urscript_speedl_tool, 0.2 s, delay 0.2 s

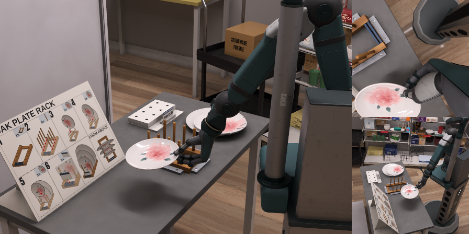R 9 796 1322, -89 40 22, 37 91 -19, 0, tips 13 41 124, 21 53 125, 10 55 124. Base. Camera 939, 0 45 89, 100 0 0

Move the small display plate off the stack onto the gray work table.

speedl(in_tool([-0.088, 0.126, 0.043, -0.05, -0.23, -0.09]), a=5)
rq_move(254)
set_thumb([0.000, 0.000, 0.000])
set_index([0.000, 0.000, 0.000])
set_middle([0.000, 0.000, 0.000])
set_base([0.000, 0.000, 0.00])
